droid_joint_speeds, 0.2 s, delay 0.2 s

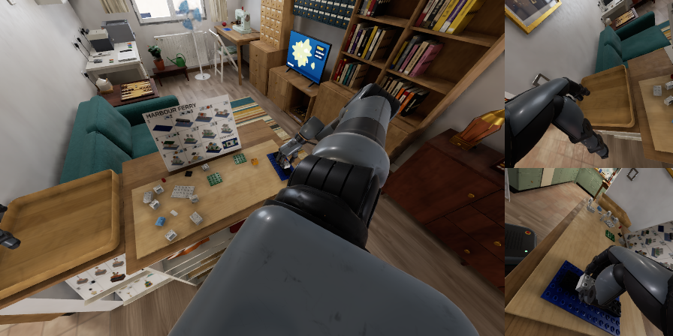R joints -18 92 -52 62 3 61 40, 243 -627 58, -1 2 -100, 63 77 1, 26, tips 16 24 124, 25 66 125, 6 67 124, -14 43 56. L joints 48 39 -35 115 35 -99 55, 596 108 362, 0 0 -100, -100 0 0, 96, tips 17 13 122, 29 -106 123, 6 -107 125, -18 -107 121. Torso joints 808. Base. Head -58 51. Camera 90 -64 707, 34 -53 -78, -85 -53 0

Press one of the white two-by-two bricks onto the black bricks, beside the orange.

[-0.06, 0.04, 0.03, 0.06, 0.04, -0.02, -0.03, 0.88, 0.000, 0.000, 0.000, 0.000, 0.000, 0.000, 0.000, 0.000, 0.000, 0.000, 0.000, 0.000, 0.00, 0.00, 0.00, 0.01, 0.00, 0.00, 0.00, 0.00, 0.000, 0.000, 0.000, 0.000, 0.000, 0.000, 0.000, 0.000, 0.000, 0.000, 0.000, 0.000, 0.000, 0.000, 0.000, 0.00, 0.00, 0.00]
